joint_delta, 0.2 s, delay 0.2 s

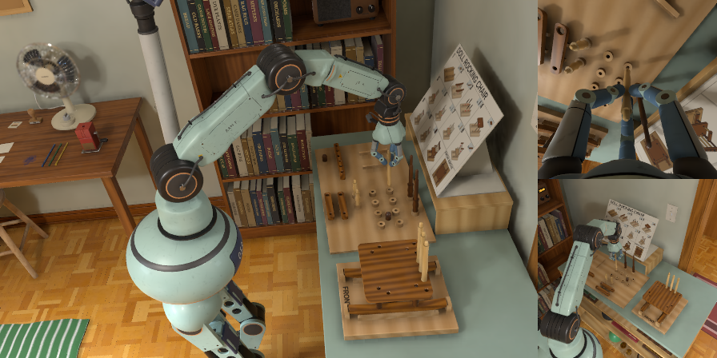R joints -23 49 72 -1 54 21, 573 243 145, 1 1 -100, 100 4 1, 8, tips 0 -13 146, 10 6 146, -11 6 146. Torso joints 320. Base. Camera 379 -1042 1165, -11 77 -63, 99 2 -15

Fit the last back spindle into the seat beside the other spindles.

R555435549505515433492t500511495i486492491m515491491
